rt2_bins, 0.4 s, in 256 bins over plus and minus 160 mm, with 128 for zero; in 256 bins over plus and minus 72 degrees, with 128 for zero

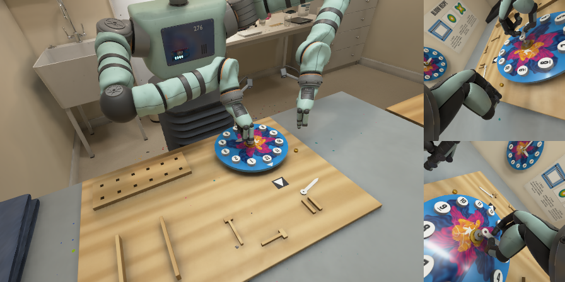R 463 17 64, 0 0 -100, 100 -8 0, 2, tips 15 28 91, 16 47 92, 5 37 54. L 491 193 68, 0 0 -100, -77 64 0, 0, tips 18 -37 68, 15 -41 105, 5 -37 63. Base. Camera 915 -239 480, -74 25 -62, 40 91 -10

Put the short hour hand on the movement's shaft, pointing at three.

0 128 128 122 128 128 128 255 128 128 128 128 128 128 128 128 128 128 128 128 128 128 128 255 128 128 128 128 128 128 128 128 128 128 128 128
